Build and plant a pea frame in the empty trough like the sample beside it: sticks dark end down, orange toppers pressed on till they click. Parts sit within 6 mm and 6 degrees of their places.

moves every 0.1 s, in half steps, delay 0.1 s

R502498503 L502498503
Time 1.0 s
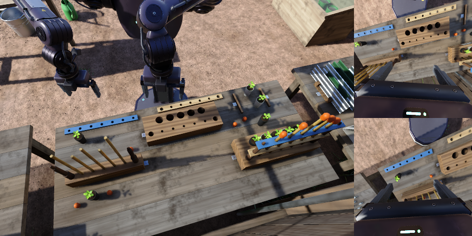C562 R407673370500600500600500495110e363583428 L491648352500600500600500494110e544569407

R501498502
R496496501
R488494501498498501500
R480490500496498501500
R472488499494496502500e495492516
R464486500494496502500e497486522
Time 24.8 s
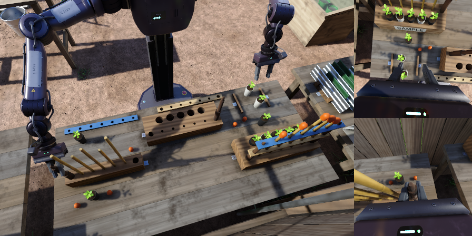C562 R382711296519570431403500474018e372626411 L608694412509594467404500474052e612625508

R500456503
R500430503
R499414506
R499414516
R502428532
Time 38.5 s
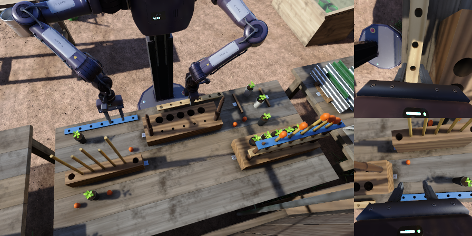C562 R430718363510594467404500474052e365622423 L523747414500600499526499404033e586639431

L489390460496500498500
L488392451496500498500e490430480
L488392449493500498500e484420479
L487394444493500498500e472404481
L486398443494500499500e469408486
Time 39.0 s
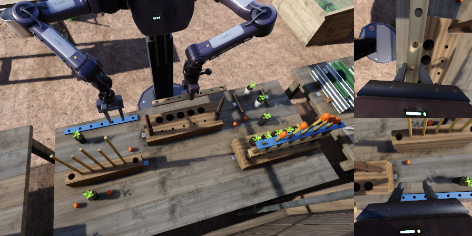C562 R430718363510594467404500474052e365622423 L520717401502600494526493404033e583617426

L484402437494500499500e463410491
L484406431494500499500e455402497
L484410427494500499500e452422497
L483418422493500498500e454452493
L482444425e455476487
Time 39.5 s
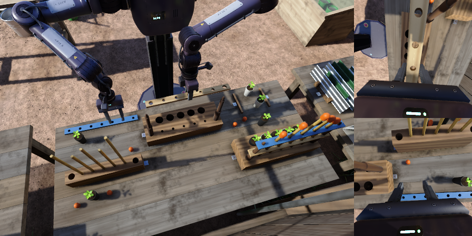C562 R430717363510594467404500474052e365622423 L515691381503599489526488404033e572595425

L484474434497500500500
L491510459497500500500
L498536484
L502540499
L502532503
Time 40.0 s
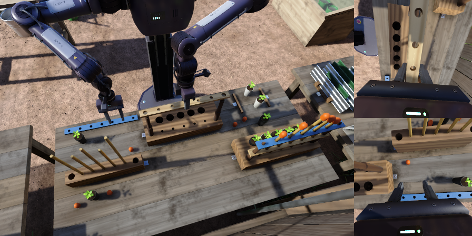C562 R430718363510594467404500474052e365622423 L512691369504599487526487404033e565598421

L501518504
hold
hold
hold
hold
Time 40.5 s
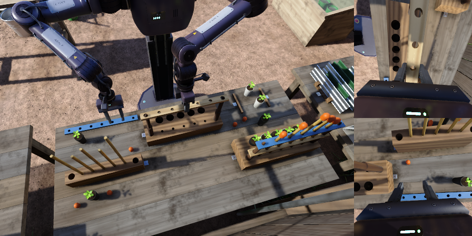C562 R430718363510594467404500474052e365622423 L512694369504599487526486404033e565599420

hold
L502498503
L504498505
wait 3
L501500504
L501502504498500501500
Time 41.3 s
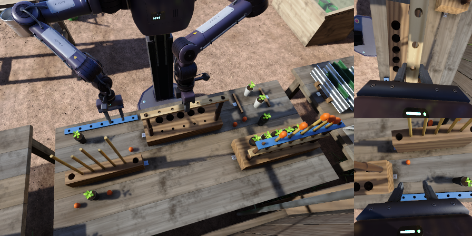C562 R430718363510594467404500474052e365622423 L513694369504599487526486404033e565599420

L502504503
L502504503
hold
L501500502
L502500499
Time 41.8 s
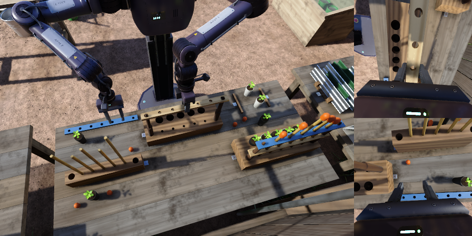C562 R430718363510594467404500474052e365622423 L513695369504599486526486405033e566600420

L504500495
L503502498501502502500
L502502503504500502500
L502504506510500503500
L499506506512500503500
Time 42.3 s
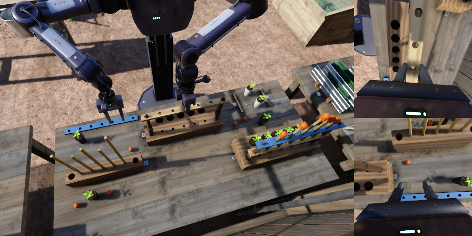C562 R430718363510594467404500474052e365622423 L513696369502600490526490404033e565601420

L501504504510500503500
hold
hold
hold
L502512506506500501500
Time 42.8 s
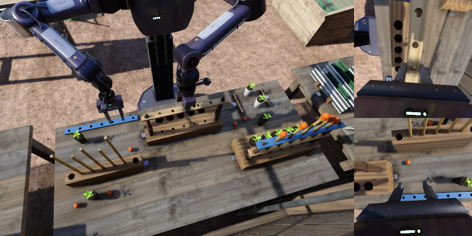C562 R430718363510594467404500474052e365622423 L513697369501600495526495404033e565602419

L502530506511498501500
L502552503
L501566502e482538486
L501572502e487536490
L502566503
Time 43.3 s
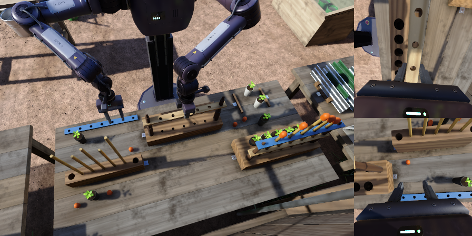C562 R430718363510594467404500474052e365622423 L513712369501600500527500404033e561610416

L502550503
L501530502
L501514504
hold
L502498503
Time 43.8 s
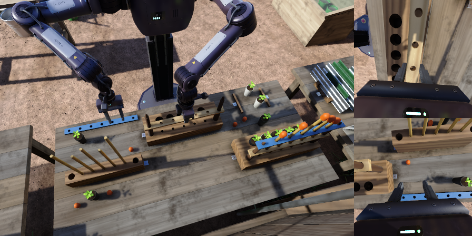C562 R430718363510594467404500474052e365622423 L513720369500600500527500404033e560615415

hold
hold
hold
L502498503500500500517
hold
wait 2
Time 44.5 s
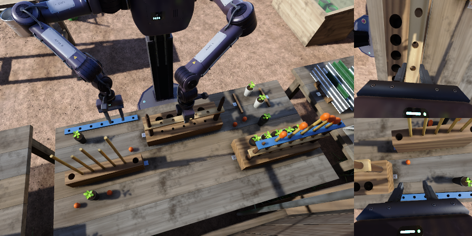C562 R430718363510594467404500474052e365622423 L513720369500600500527500404044e560615415

hold
hold
hold
hold
hold
hold
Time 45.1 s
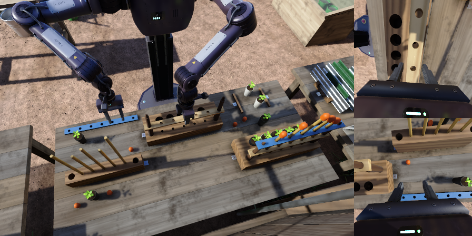C562 R430718363510594467404500474052e365622423 L513720369500600500527500404050e560615415

hold
hold
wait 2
R492508506501492502500 L500480503
R481518512505480504500 L503462508500502500491
R468532520508462504500 L522458528500514497500
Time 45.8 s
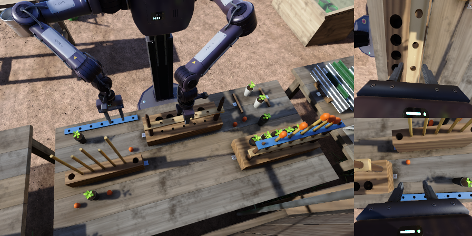C562 R428719364510594468405500469052e364622424 L513717369500600500527500404050e561613416

R457542526511446504500 L543466555502528493500
R454542528511440507500 L569480573501542492500e552458528
R457538526510438510500 L590494580500554487500
R458538525509436511500 L603502574499562486500
R457538523509436511500 L607504563499566486500
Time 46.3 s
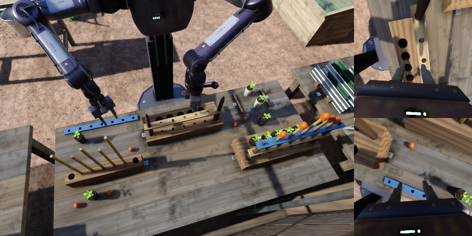C562 R416730370516598485433500426052e362624428 L530712386509600498489499401041e577602425

R454536523508436514500 L610506551496568485500e569488553
R454536523505436514500 L612508540495568486500e592520570
R454540523504438515500 L614508526493568488500e604546589
R456540522502438516500e509512483 L618510512490568487500e602560608
R456542519500442513500e509518488 L620512495489566489500e586550621
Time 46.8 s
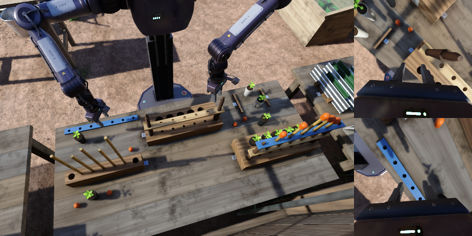C562 R404742375508600499488500401052e364625423 L560714396516597484431499427041e603609448

R459546519499448511500 L619512484488562491500e562534616
R473536511499464508500 L607508478489554493500e543536601
R486524505499480506500 L591506480491544495500e529542586
R496512501500490503500 L567504491495530496500
L541500501496516498500
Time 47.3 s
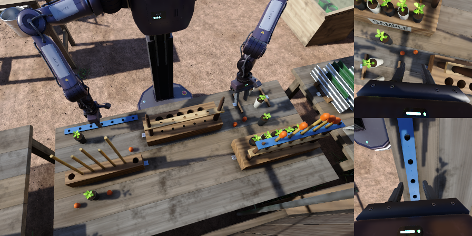C562 R396751378500600500523500403052e366628421 L589717392510594468405500469041e614618474

L517498502497506500500
hold
hold
hold
hold
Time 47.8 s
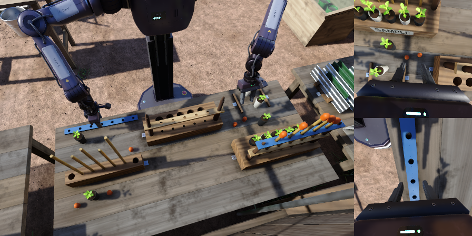C562 R396752378500600500524500403052e366628421 L593717392509594467404500473041e614618477

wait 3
L498498501
hold
hold
L500500503
R500508503
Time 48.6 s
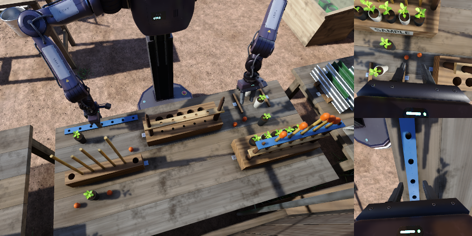C562 R396751378500600500524500403052e366628421 L592717392509594467404500473041e614618476

R500522503
R500530503
R498530501
R498522501
hold
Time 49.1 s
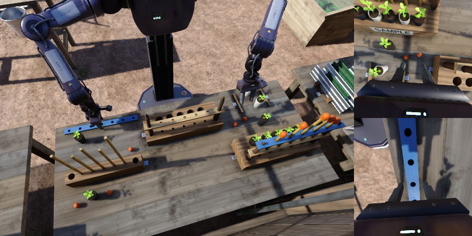C562 R396758378500600501524501403052e369631417 L592717392509594467404500473041e614618476

hold
R501498502497502500460
R501498502498502501460
R500498503500500500460
hold
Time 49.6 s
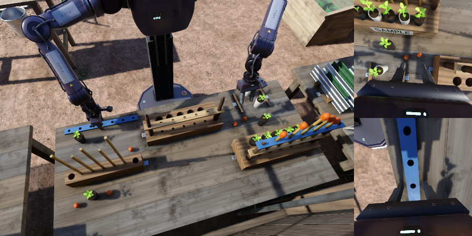C562 R396759379500600500523500403052e368631417 L592717392509594467404500473041e614618476

hold
R498500501500500500461
hold
hold
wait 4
R500480503
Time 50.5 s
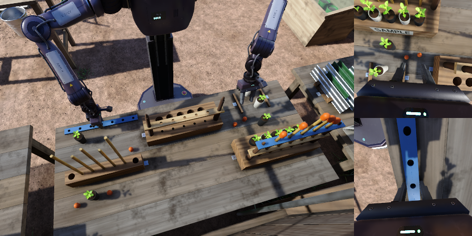C562 R396759378500600500523500403034e368631417 L592717392509594467404500473041e614618476

R505456504
R531434504
R557420509
R579416510
R590420508
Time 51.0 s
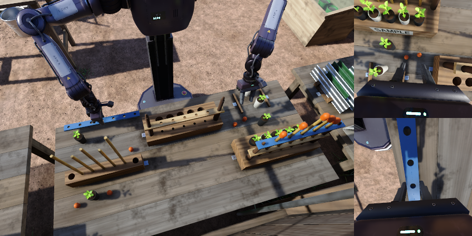C562 R404743380500600499523499403034e365626422 L592717392509594467404500473041e614618476

R595422502e521484461
R596424496500498500500
R596428494
R598432492
R600432488
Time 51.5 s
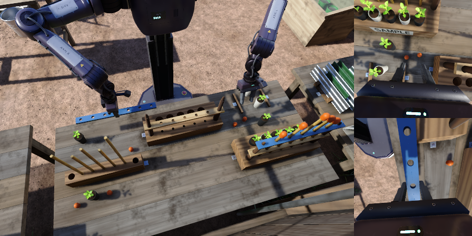C562 R431723379500600499524499403034e373622410 L592717392509594467404500473041e614618476

R601434487e567472430
R601434487500498500500e578456431
R601434487e591438437
R600434488e595426449
R601432490e597424462
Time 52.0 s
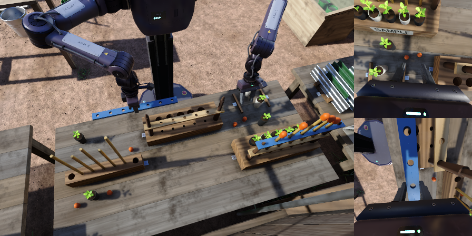C562 R459704375500600499525500403034e395608393 L592717392509594467404500473041e614618476

R599434491e598436472
R599438491502498499500e598442482
R603440489e603448489
R604444487e602462494
R605450489e606464503
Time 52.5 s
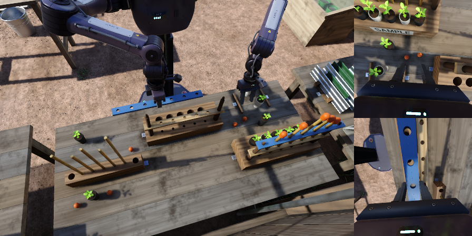C562 R488687372500600500525500403034e423593389 L593717392509594467404500473041e614618476

R604462490e609470509
R588486490
R565516492499498498500
R535530496
R509530498
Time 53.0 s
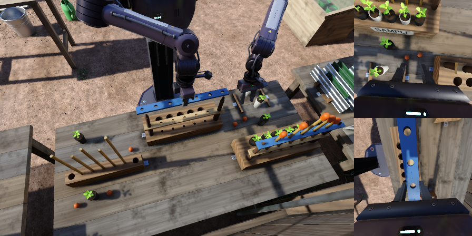C562 R512684369500600500526500404034e444591390 L593717392509594467404500473041e614618476

R498516501
R497504502
hold
hold
hold
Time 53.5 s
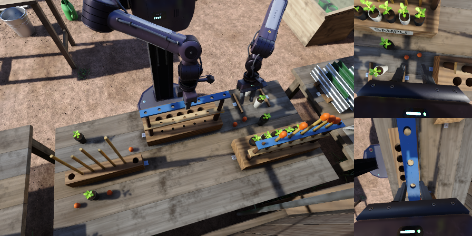C562 R513687369500600500526500404034e444593390 L593717392509594467404500473041e614618476

hold
R494500502
R491500502
hold
hold
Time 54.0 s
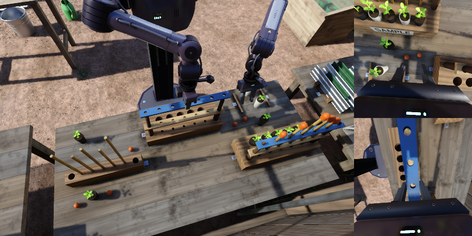C562 R512688369500600500526500404034e444593390 L593717392509594467404500473041e614618476

hold
R498506501
R498514501500502500500
R498522501
R498524501
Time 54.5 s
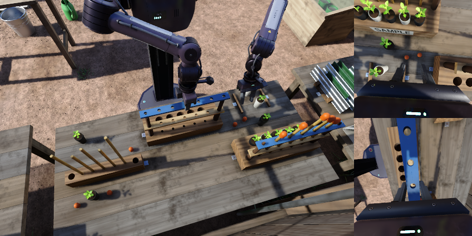C562 R513691369500600500525500403034e445594389 L593717392509594467404500473041e614618476

R497522502
R497518502
R497510502
hold
hold
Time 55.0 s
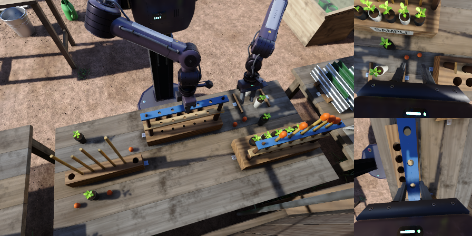C562 R512695369500600500525500403034e445597388 L593717392509594467404500473041e614618476

R497498502498500501517
hold
R497500502500500500500
hold
hold
hold
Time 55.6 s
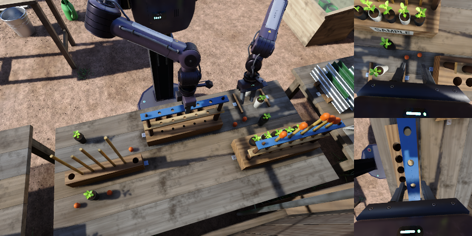C562 R512695369500600500525500403051e445597388 L593717392509594467404500473041e614618476

hold
hold
R498480501
R494462499500502500480
R473456491501512494500
R446460479503522488500
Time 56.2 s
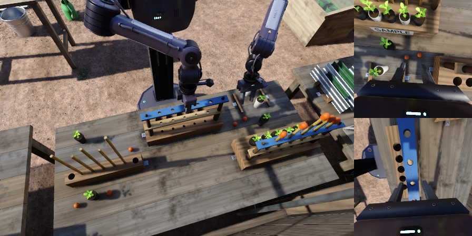C562 R512690368500600500524500403051e441594389 L593717392509594467404500473041e614618476

R419468464502536480500
R402480455502546476500
R398486450499552473500
R398488450496554472500
R400490449492558473500e372530544
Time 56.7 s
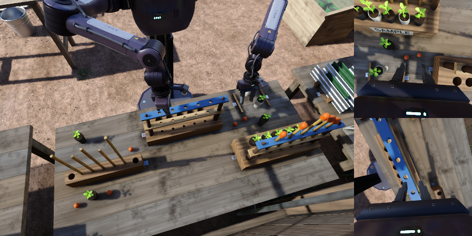C562 R488683356521598496484500401031e404598392 L592717392509594467404500473041e614618476

R401492448489560473500e385532554
R401490445486560473500
R399492445483560475500
R395494443480558478500
R392494439478558479500
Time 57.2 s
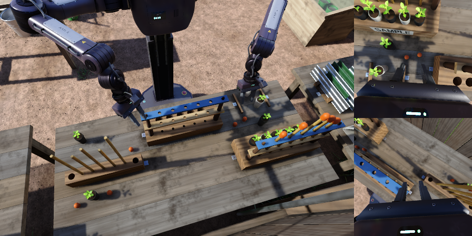C562 R461681341535588467432499426031e375609409 L592717392509594467404500473041e614618477

R392494439477556483500
R393496441477552487500
R405498447480542490500
R422502452482534493500
R447506465488524497500
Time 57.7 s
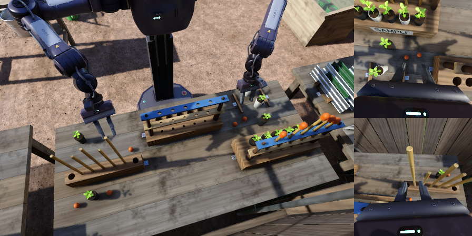C562 R433681324523574437406500465031e365618423 L592717392509594467404500473041e614618476

R472508476494514499500
R490504487
R499500498
hold
hold
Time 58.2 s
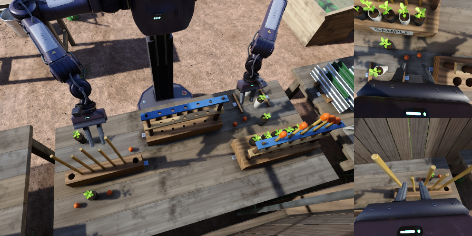C562 R427682319518571432403500474031e365618422 L592717392509594467404500473041e614618476

hold
hold
R502498503
R504498505
R502498503
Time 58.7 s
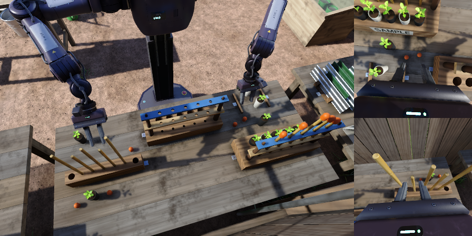C562 R428682320518571432403500474031e365618422 L592717392509594467404500473041e614618476

hold
hold
hold
R503512490499500498500e511488484
R506526475e518488468
R509534463
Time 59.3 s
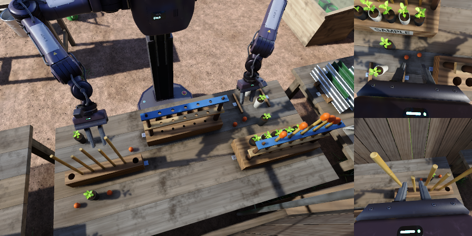C562 R428685317519571432403500474031e367617419 L592717392509594467404500473041e614618476

R511542461
R507534467
R506522478
R504510492
hold
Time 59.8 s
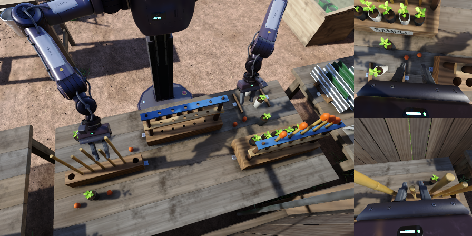C562 R430693308519571432403500474031e372617412 L592717392509594467404500473041e614618477

R500498503
R500498503500500500470
hold
R501498502
hold
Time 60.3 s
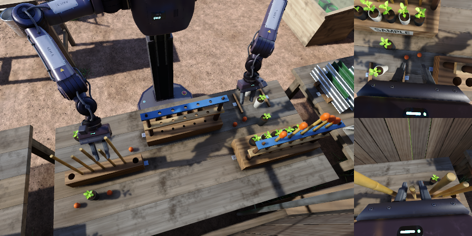C562 R430693309519571432403500474028e372617411 L592717392509594467404500473041e614618476

hold
hold
hold
hold
R498478501
R500454503
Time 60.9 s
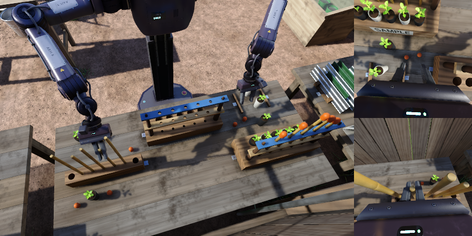C562 R430692308519571432403500474010e372617412 L592717392509594467404500473041e614618477

R500430503
R498410504
R499400511500498500500
R503396523e492476516
R509394538500496500500
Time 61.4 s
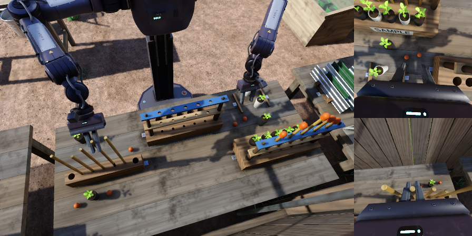C562 R430668311520570432404500473010e369613416 L592717392509594467404500473041e614618477

R520396555500492500500
R537404565500492500500
R556412565501492502500
R572422563501490502500
R584430559500490500500e524456479
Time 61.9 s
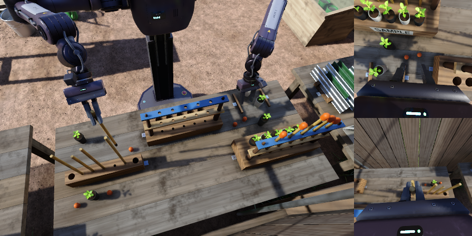C562 R442642327525570433406500466010e369607419 L592717392509594467404500473041e614618476

R590436557500490500500e533448474
R593438557501488502500e539446469
R594444559500488500500e547446469
R597448559500490500500e551444471
R598454561500490500500e557438476
